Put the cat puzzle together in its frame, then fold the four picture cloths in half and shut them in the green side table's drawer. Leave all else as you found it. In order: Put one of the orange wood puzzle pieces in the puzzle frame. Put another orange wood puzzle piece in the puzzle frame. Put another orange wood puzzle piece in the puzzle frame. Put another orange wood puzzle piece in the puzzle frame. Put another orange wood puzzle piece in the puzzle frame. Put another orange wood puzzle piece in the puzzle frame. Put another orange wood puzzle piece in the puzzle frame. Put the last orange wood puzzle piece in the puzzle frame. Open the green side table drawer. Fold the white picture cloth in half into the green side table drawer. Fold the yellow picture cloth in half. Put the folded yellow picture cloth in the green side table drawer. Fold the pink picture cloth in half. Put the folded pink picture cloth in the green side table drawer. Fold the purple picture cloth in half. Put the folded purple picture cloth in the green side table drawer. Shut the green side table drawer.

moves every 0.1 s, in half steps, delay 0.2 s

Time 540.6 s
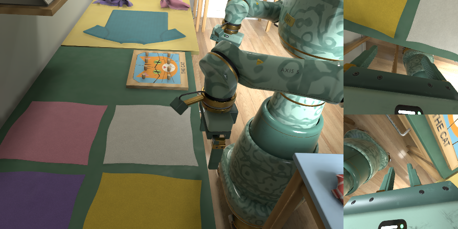C541 R552627473485599500408486536032e623579507 L527615352500600500493500600110e596550331

R474532449503472505500
R474534449505472505500
R475534447505472505500
R474532449503474505500e459498483
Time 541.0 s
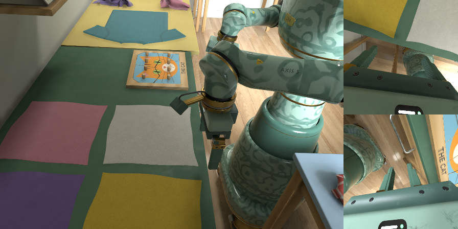C541 R545635460481598500402481512032e617579501 L527615352500600500493500600110e596550331

R478526458502480502500e461498493
R486518472502484502500e467498499
R493508486e483498502
hold
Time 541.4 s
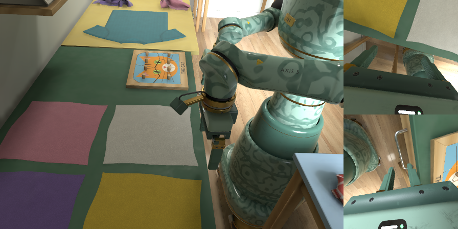C541 R542640452480598500402480498032e608579498 L527615352500600500493500600110e596550331

hold
R500508502499500504500
R500520502500500508503
R500530502499502512500
